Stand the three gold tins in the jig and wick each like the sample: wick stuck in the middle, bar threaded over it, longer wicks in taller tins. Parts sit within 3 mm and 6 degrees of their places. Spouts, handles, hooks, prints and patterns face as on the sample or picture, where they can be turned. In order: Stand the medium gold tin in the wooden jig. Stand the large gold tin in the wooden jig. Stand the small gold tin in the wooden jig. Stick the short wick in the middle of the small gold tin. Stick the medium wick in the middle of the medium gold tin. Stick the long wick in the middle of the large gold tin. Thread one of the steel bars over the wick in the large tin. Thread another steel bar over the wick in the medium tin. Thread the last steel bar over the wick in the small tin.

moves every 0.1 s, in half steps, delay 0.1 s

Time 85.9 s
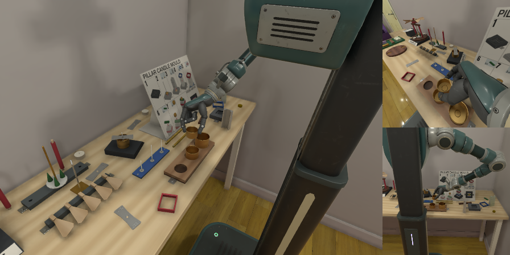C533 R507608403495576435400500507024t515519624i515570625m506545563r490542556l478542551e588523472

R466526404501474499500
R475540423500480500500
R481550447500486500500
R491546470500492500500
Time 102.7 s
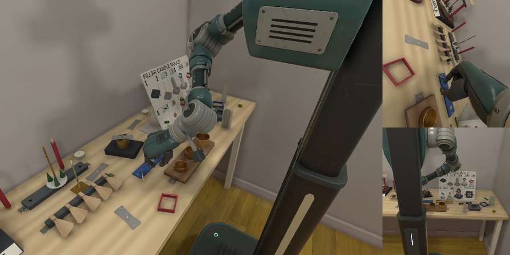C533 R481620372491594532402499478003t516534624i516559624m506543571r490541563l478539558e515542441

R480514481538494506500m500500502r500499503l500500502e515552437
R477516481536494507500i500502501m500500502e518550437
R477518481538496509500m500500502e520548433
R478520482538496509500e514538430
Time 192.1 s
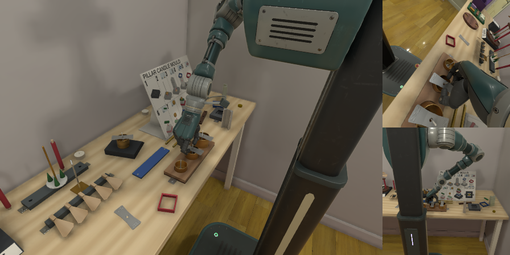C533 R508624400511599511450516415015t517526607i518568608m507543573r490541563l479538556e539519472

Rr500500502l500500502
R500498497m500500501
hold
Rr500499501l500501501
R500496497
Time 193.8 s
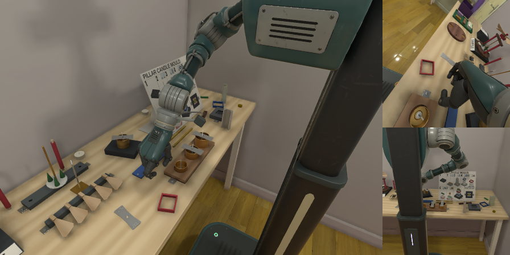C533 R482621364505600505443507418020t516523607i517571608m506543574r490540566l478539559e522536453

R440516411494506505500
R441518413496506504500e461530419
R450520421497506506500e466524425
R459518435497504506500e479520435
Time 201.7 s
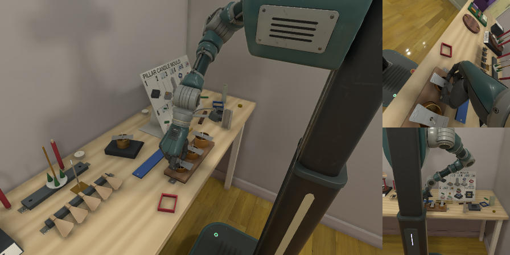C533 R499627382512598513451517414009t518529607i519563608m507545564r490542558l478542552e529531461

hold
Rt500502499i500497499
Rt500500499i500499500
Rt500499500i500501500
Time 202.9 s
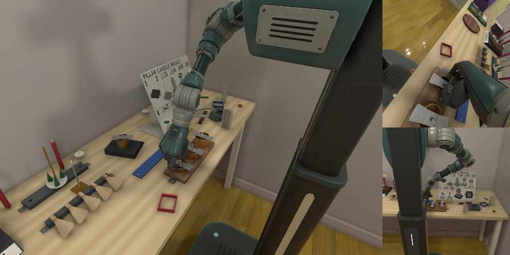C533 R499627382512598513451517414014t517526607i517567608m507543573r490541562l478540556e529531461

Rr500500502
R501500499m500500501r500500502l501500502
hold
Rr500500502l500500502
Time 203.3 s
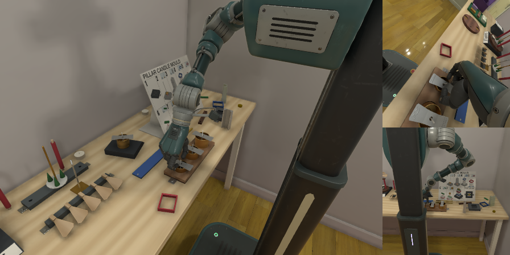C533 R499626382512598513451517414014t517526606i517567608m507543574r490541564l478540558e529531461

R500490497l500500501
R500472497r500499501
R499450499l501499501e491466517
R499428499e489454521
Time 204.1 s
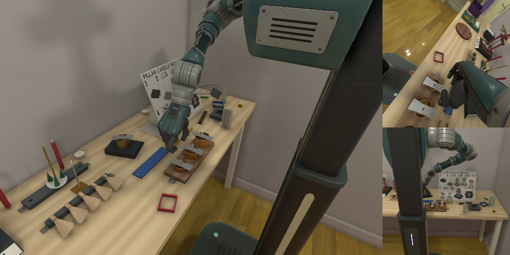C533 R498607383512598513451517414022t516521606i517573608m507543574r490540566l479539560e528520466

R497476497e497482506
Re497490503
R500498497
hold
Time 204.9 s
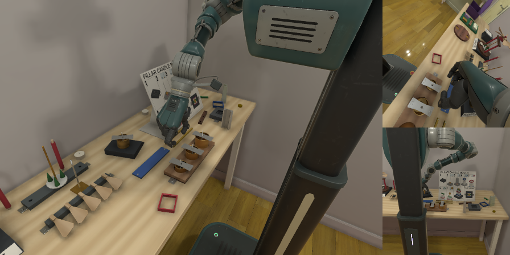C533 R497602383512598513451517414025t516519606i516574608m507543574r490540566l479539560e527516468

hold
hold
hold
hold
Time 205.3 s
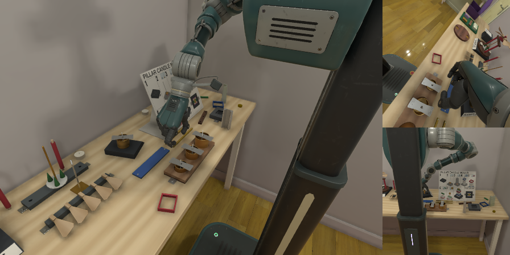C533 R497602383512598513451517414025t516519606i516574608m507543574r490540566l479539560e527516468

done
